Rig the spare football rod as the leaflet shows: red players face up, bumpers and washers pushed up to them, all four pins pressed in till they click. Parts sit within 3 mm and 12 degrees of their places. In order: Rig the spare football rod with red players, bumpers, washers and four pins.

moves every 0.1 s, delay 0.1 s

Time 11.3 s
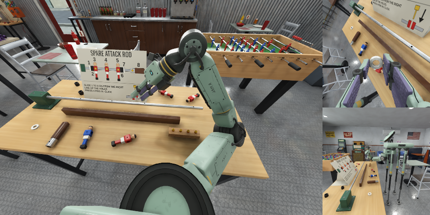C548 R480570335431572504561554558031e571599308

hold
hold
hold
R500501500500499500500
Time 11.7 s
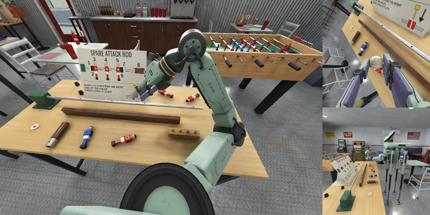C548 R480570335431573504561554558031e571599309

R501503501501497501500e502502497
R502504501502495501500e505503494
R504506501503493502500e505503492
R505507500504491502500e506504491
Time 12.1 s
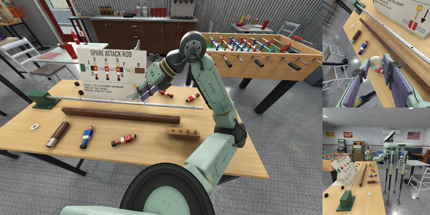C548 R481572335430572502557554562031e571599307

R506509501504489502500e508505489
R508509502505487503500e508503488
R510510502506486504500e508504486
R511510502506485505500e510501485
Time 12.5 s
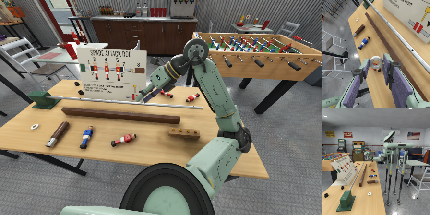C548 R484575336428569495544551574031e574601303

R513511503507484506500e512500482
R515511505507483507500e512496483
R518511505508483508500e512494482
R520510506508484509500e513492481
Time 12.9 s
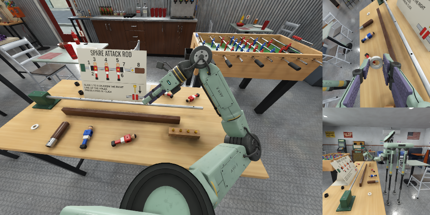C548 R489580337424563484520546586031e579601296

R524510508508484511500e513490480
R526509509507485511500e512485483
R529510510507487512500e512480483
R533510512507489513500e513478480
